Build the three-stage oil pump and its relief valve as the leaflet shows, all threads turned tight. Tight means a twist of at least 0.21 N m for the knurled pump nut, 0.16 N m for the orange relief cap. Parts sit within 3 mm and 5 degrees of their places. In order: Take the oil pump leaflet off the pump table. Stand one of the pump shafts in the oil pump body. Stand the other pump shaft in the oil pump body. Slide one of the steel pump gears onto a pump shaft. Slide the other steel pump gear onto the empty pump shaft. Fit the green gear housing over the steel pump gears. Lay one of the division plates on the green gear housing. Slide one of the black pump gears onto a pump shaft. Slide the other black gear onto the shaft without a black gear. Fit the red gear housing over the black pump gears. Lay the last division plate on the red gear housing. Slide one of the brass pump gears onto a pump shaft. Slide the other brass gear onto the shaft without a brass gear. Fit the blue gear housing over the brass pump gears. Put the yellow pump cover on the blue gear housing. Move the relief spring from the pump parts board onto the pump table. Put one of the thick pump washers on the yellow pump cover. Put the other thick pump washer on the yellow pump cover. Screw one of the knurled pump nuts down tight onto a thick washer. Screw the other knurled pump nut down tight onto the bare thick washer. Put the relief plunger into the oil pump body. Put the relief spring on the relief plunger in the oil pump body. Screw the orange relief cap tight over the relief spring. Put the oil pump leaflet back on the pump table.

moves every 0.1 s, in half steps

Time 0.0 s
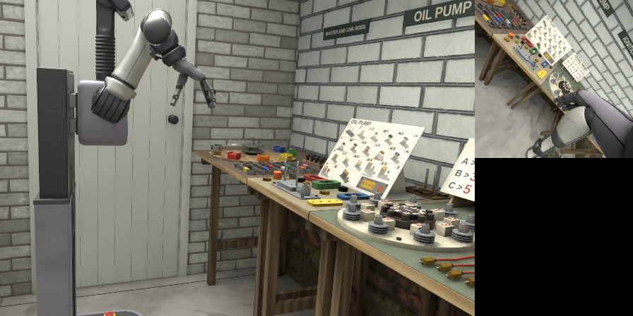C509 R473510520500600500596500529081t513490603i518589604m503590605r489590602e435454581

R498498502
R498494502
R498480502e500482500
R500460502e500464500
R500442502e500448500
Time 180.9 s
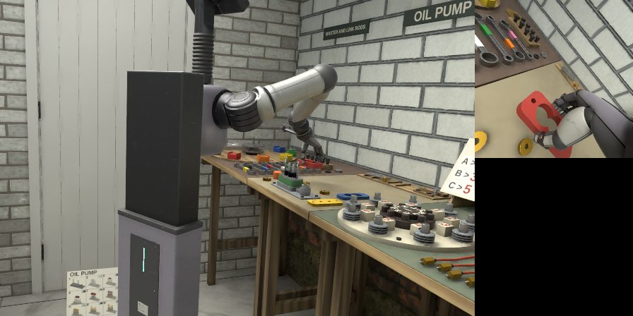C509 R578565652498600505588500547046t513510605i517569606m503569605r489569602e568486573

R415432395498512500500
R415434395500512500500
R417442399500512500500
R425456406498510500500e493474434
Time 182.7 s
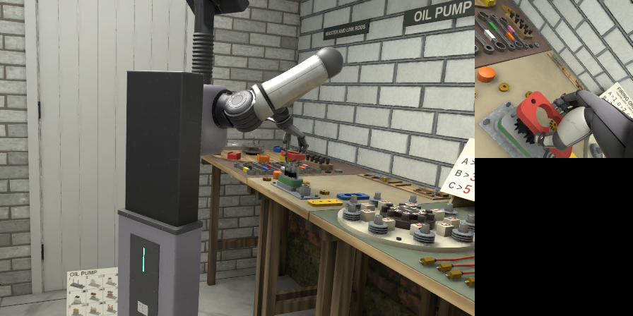C509 R557555626498600505593500538046t512510605i518569606m503569605r489569602e567477554

R496520501
R496526501
R496540501502498500500
R498552500
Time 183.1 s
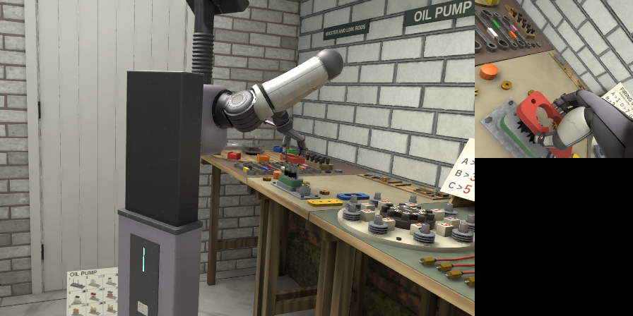C509 R557559626498600505592500539046t512510605i518569606m503569605r489569602e568478556

R498556500
R498552500
R498542500
R498536500
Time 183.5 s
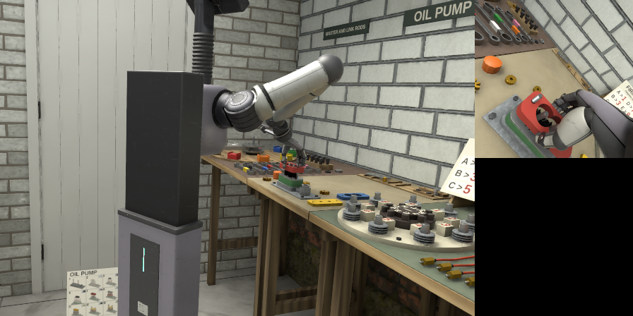C509 R557567626498600505592500540046t512510605i518569606m503569605r489569602e569481561

R498530500
R496528501
hold
hold
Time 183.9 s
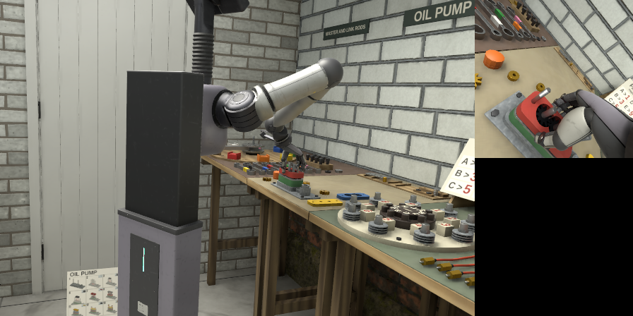C509 R557572626498600506592500540046t512510605i518569606m503569605r489569602e570483563

R498502500
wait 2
Rt500521497i500489499m501493499r500497500
Rt500507500i500496500m500498500r500499500
Rt500499500i500501500m500501500r500501500
Rt500498500i500502500m500502500r500502500
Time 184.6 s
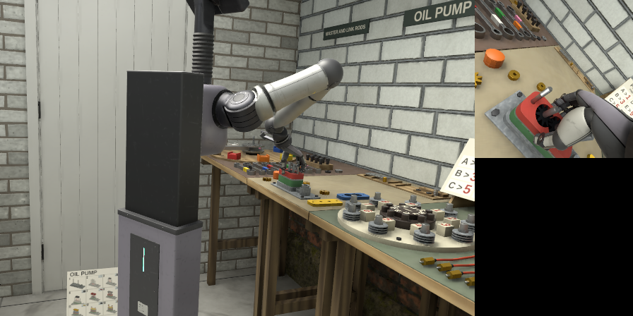C509 R557572626498600506592500540050t512508605i518570606m503570605r489570602e570484564

Rt500498500i500504500m500503500r500504500
Rt500497500i500504500m500504500r500505500
Rt500492500i500507500m500507500r500507500
Rt500494500i500504500m500505500r500504500
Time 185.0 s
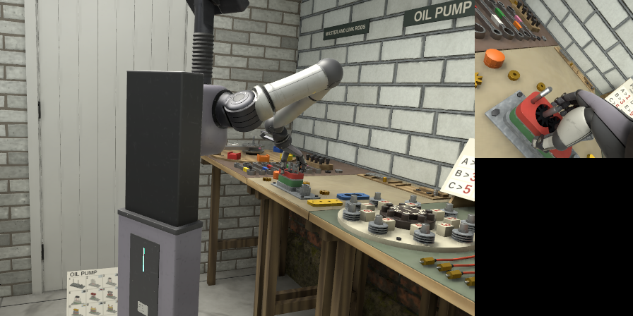C509 R557572626498600506592500540058t512504605i518575606m503575605r489576603e570484564

hold
hold
R498496500t500500499
R498482500e500498488
R500464502
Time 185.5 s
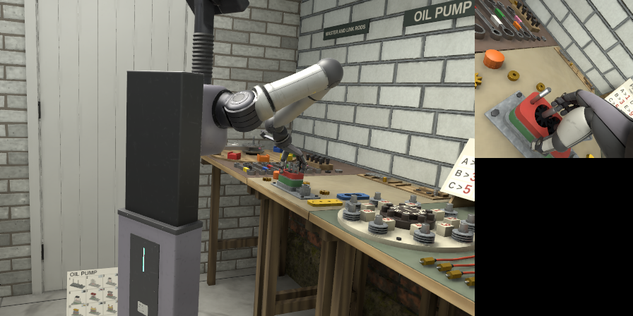C509 R557571626498600506592500540064t512501604i518577606m503577605r489577603e570483563

R518438511500498500500
R541420523502496502500
R572426538505494503500
R598446552507492503500
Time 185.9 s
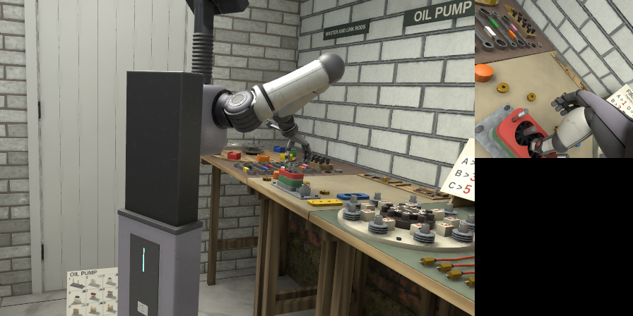C509 R563561629497600507591500541064t512501604i518577606m503578605r489577603e569480556

R616474561509492505500e513522480
R625492565511490504500e516530497
R629504567511490504500e518536511
R631508566511490504500e514532524
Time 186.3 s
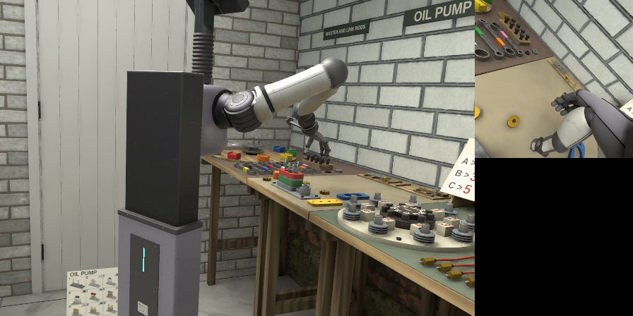C509 R582559640493599511589501546064t512501604i518577606m503578605r489577603e571484555

R629510567511490502500e514538536
R625512565511490502500
R614514559511490502500
R596514552509492503500
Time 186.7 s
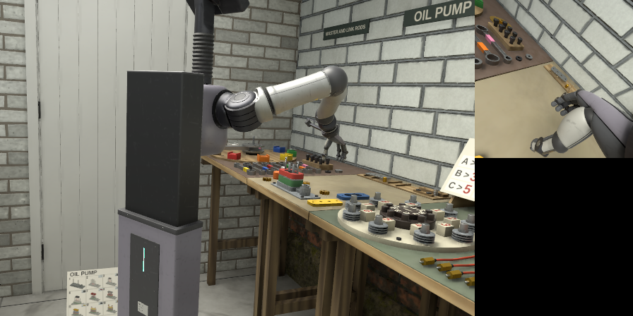C509 R601561650490598515586501551064t512501604i518577606m503578605r489577603e573489561

R572514538508494501500
R547514526
R525510514
hold
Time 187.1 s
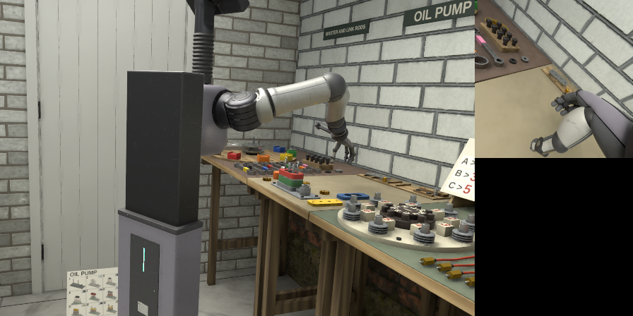C509 R609564654489598518585500552064t512501604i518577606m503578605r489577603e574494566

hold
hold
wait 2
B507500500
B520499500
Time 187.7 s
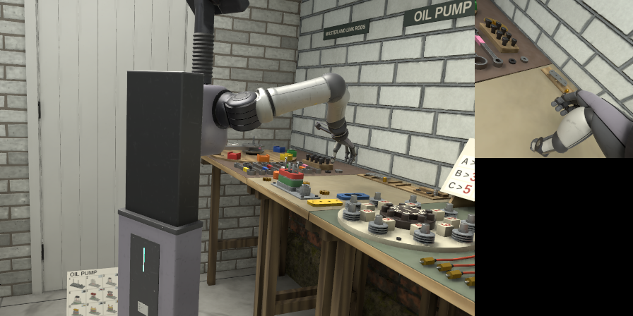C509 R610564654490598518585499552064t512501604i518577606m503578605r489577603e574494567

B535499499
B547499499
B556499499
B561498499
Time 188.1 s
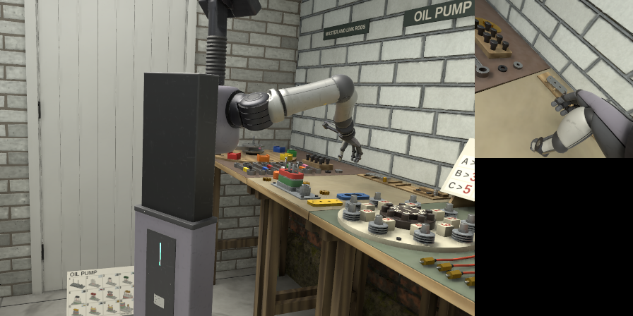C509 R622564668490598518585499552064t512501604i518577606m503578605r489577603e586494581

B562498499
B560498499
B554498500
B545498500
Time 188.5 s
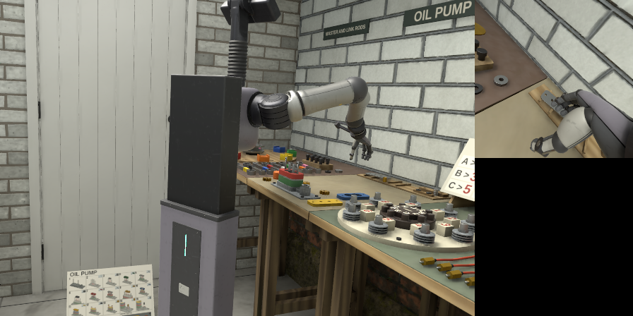C509 R637564686490598518585500552064t512501604i518577606m503578605r489577603e602494600

B533499500
B518500499
hold
hold
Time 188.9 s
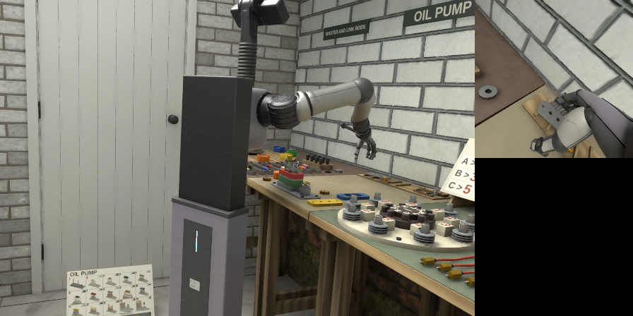C509 R644564695489598518585500552064t512501604i518577606m503578605r489577603e608494606

hold
hold
hold
hold
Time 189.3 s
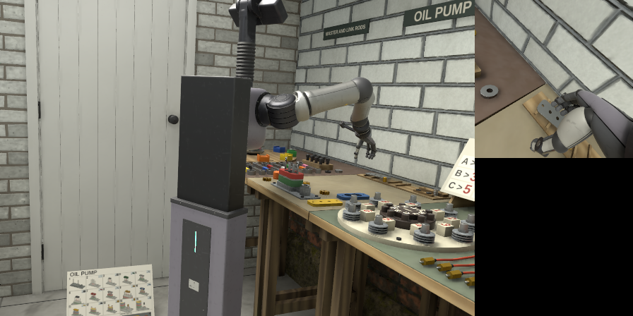C509 R644564694490598518585499552064t512501604i518577606m503578605r489577603e607494606

hold
hold
hold
hold
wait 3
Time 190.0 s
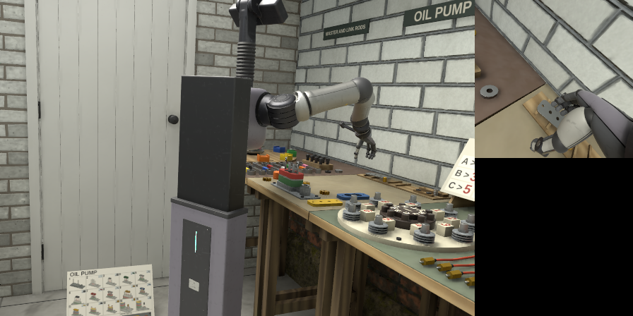C509 R644564694490598518585499552064t512501604i518577606m503578605r489577603e607494607

R513498506
R531504513
R557528525
R579554535
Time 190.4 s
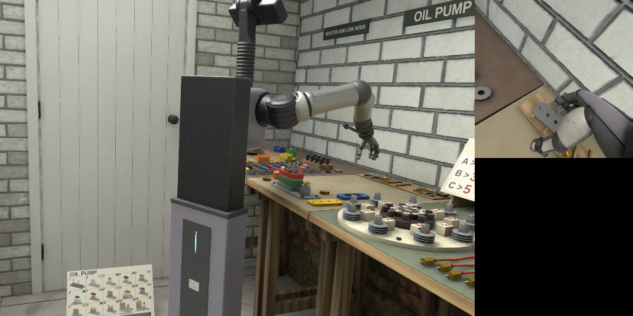C509 R649566696489598518585500552064t512501604i518577606m503578605r489577603e607496609

R586570538
R579574533500500500500
R557562523
R535548512
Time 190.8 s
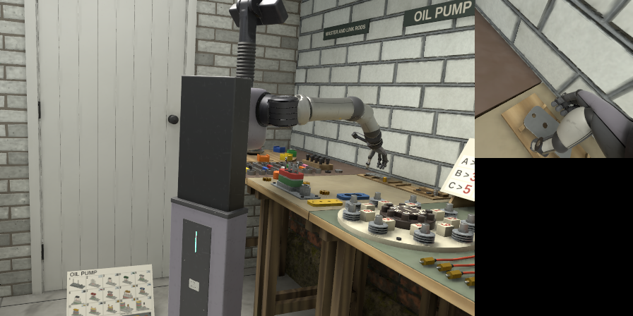C509 R661577702489598518585500552064t512501604i518577606m503578605r489577603e606510620

R515528505
hold
hold
hold
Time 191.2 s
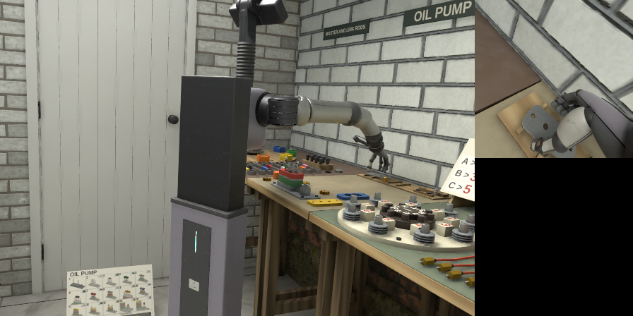C509 R662579702489598518585500552064t512501604i518577606m503578605r489577603e605515623

hold
hold
R498498498
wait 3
R498510498500498500500
R498520498
R498528498
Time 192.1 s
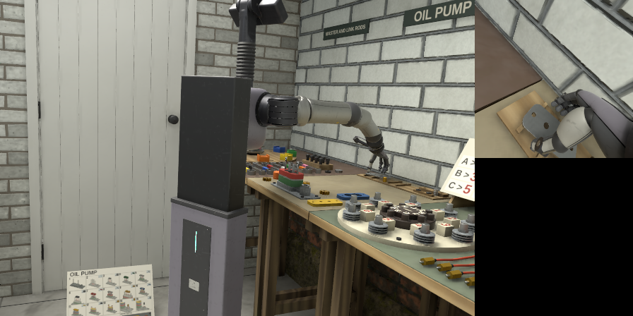C509 R662581702489598518585500553064t512501604i518577606m503578605r489577603e605516624

R498524498
R498516498
hold
hold
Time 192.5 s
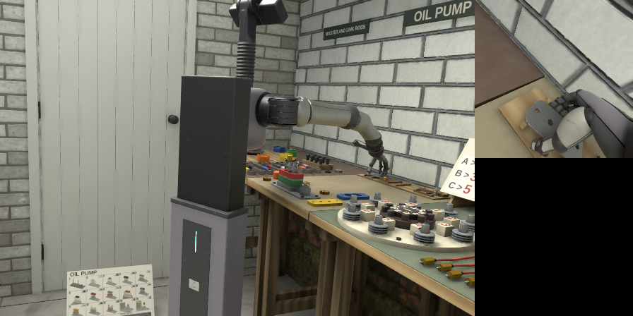C509 R662584702489598518585500553064t512501604i518577606m503578605r489577603e604518624

hold
Rt500506501i500498500m500496500r500497500
Rt500514501i500490500m500488500r500489500
Ri500490500m500488500r500489500
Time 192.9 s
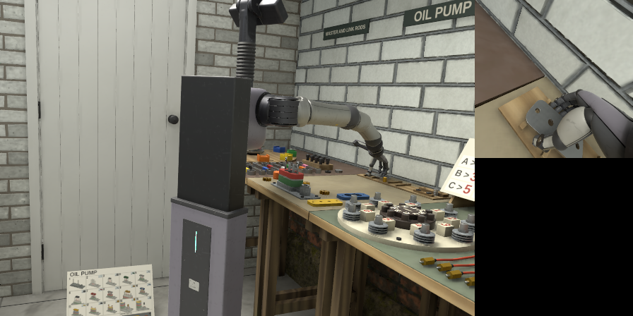C509 R662584702489598518585500553050t512508605i518571606m503571606r489571603e604518624

Rt500509500i500490500m500493500r500490500
Rt500505499i500500499m500498499r500499499
Rt501521496i500493499m500495498r500497499
R496498499t503535491i499485498m501491498r500496499
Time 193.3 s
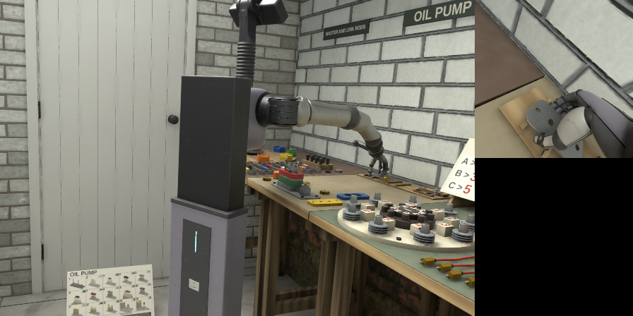C509 R662584702489598518585500553047t513510604i518570605m503569605r489569602e604518624

Rt503537489i499481497m501489497
R498494498t502538488i500477496m501485497r501495499
R498482498r501494499
R492466499
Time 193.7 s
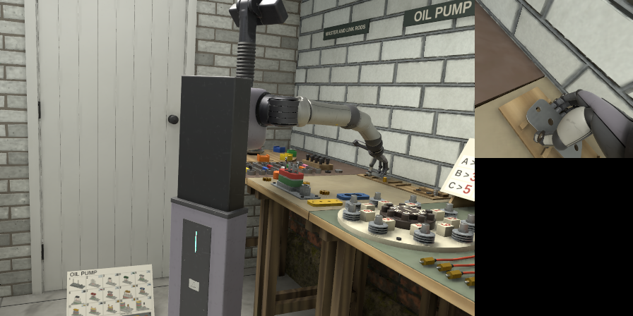C509 R662584702489598518585500553046t514511605i518569605m504569605r490569602e604518624

R465448496500498498500e515440467
R433436489498496498500e517412448
R399434481497496496500e515394436
R378436475496496499500t501537488i499479496m500486497r500495500e505390438
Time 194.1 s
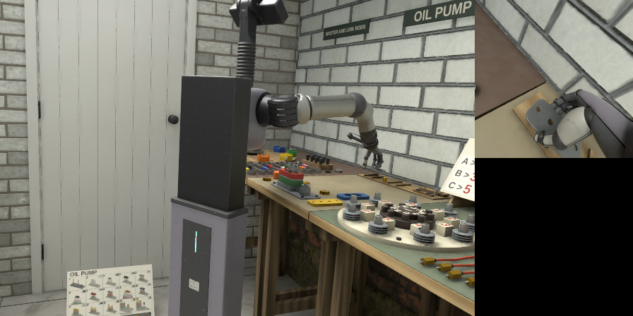C509 R653575700490598517584499554046t514510605i518569605m504569605r490568602e607507618

R365442471496494499500e498400441
R361446470496494499500t500536489i499480496m500487497
R359450470495494497500t500535489
R359450472i499481497
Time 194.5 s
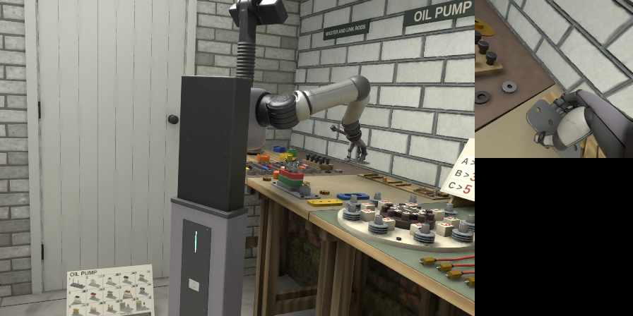C509 R632567696491598515582499557046t513510605i518569605m503569605r489569602e606492610

R359450472497494496500t501534490
R359450472496494499500e483450471
R359450472496494499500e482454477
R359450474496494499500e479456485
